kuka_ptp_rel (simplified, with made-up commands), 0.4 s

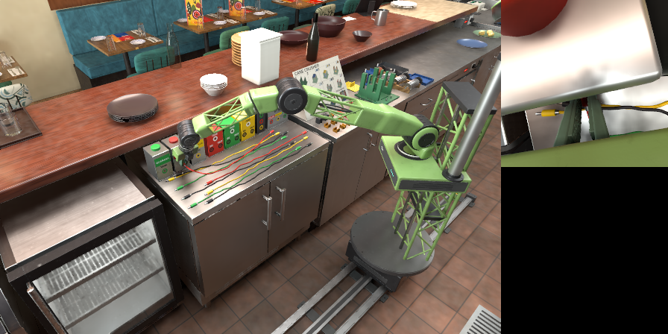R joints -12 66 48 -23 55 69, 1192 164 911, 28 -27 -92, -71 -71 -1, 12. Torso joints 656. Base. Camera 753 1447 1913, 7 -79 -61, -100 -8 -1

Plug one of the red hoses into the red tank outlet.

PTP_REL {A1 0.03, A2 0.12, A3 -0.27, A4 0.06, A5 0.22, A6 -0.19}
GRIP(27.1)
SET_base({forward -0.3, left -0.1, turn_left 0.14})
